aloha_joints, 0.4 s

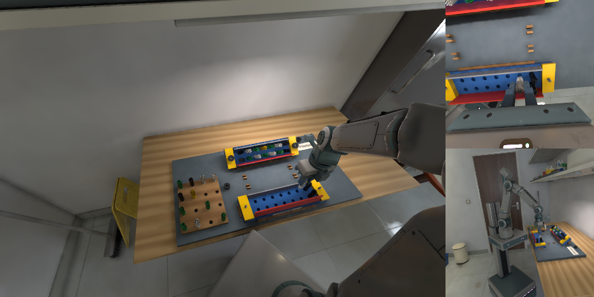R joints -26 12 -1 125 0 43 -28, 406 161 122, 0 0 -100, 80 -60 0, 16. Torso joints 484. Base. Head 40 50. Camera -18 200 671, 49 41 -77, 64 -77 0
[-0.449, 0.215, -0.013, 2.186, -0.001, 0.742, -0.493, 0.15, 0.484, 0.000, 0.000, 0.000, 0.699, 0.877]

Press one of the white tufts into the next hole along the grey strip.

[-0.449, 0.248, -0.011, 2.209, -0.001, 0.686, -0.491, 0.00, 0.484, 0.000, 0.000, 0.000, 0.699, 0.877]
